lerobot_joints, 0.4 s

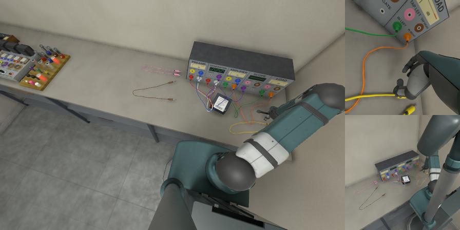R joints 38 65 94 -19 -16, 540 -369 898, -5 -17 -98, 90 -43 3, 12, tips 17 28 106, 17 66 108, 6 44 74. Torso joints 827. Base. Camera -2 189 1756, 40 11 -91, 26 -96 0
{"j1.pos": 38.1, "j2.pos": 65.0, "j3.pos": 94.0, "j4.pos": -18.7, "j5.pos": -15.9, "grip.pos": 12, "thumb_x.pos": 17.2, "thumb_y.pos": 28.0, "thumb_z.pos": 106.2, "index_x.pos": 17.3, "index_y.pos": 66.0, "index_z.pos": 107.9, "middle_x.pos": 6.5, "middle_y.pos": 43.5, "middle_z.pos": 74.4, "t1.pos": 827.1, "forward.pos": 0.0, "left.pos": 0.0, "turn_left.pos": 0.0}

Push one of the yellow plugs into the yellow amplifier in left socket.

{"j1.pos": 40.9, "j2.pos": 67.7, "j3.pos": 94.3, "j4.pos": -26.5, "j5.pos": -34.1, "grip.pos": 12, "thumb_x.pos": 17.1, "thumb_y.pos": 28.3, "thumb_z.pos": 106.2, "index_x.pos": 17.3, "index_y.pos": 65.8, "index_z.pos": 107.9, "middle_x.pos": 6.4, "middle_y.pos": 43.6, "middle_z.pos": 74.6, "t1.pos": 827.1, "forward.pos": 0.1, "left.pos": 0.0, "turn_left.pos": 0.0}
